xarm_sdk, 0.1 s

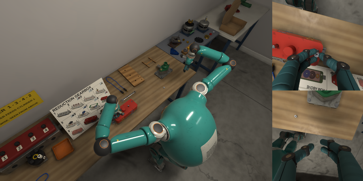R 303 -400 203, 0 1 -100, 23 -97 -1, 16, tips 0 -18 145, 12 14 146, -12 15 147. L 402 297 104, 0 -4 -100, -20 98 -4, 3, tips 0 11 145, 12 -10 147, -12 -8 146. Base. Camera -86 577 1195, 42 -41 -81, -68 -73 2
right.set_servo_cartesian([302.5, -400.0, 203.5, -179.7, -0.4, 13.2])
right.set_gripper_position(106)
right.move_thumb(0.0, -17.9, 144.8)
right.move_index(11.5, 14.4, 145.9)
right.move_middle(-11.5, 15.5, 146.5)
left.set_servo_cartesian([402.0, 297.2, 104.3, -177.6, -0.5, -168.5])
left.set_gripper_position(22)
left.move_thumb(0.0, 11.4, 145.5)
left.move_index(11.5, -10.0, 146.6)
left.move_middle(-11.5, -8.0, 146.4)
base.move(0.0, 0.0, 0.0)

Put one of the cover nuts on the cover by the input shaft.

right.set_servo_cartesian([302.6, -400.0, 203.4, -179.7, -0.3, 13.2])
right.set_gripper_position(95)
right.move_thumb(0.0, -17.3, 145.3)
right.move_index(11.5, 14.8, 145.9)
right.move_middle(-11.5, 15.1, 146.0)
left.set_servo_cartesian([403.5, 298.6, 93.5, -177.4, -0.3, -168.6])
left.set_gripper_position(0)
left.move_thumb(0.0, 8.0, 144.2)
left.move_index(11.5, -8.4, 146.3)
left.move_middle(-11.5, -6.5, 146.3)
base.move(0.1, 0.1, 0.0)
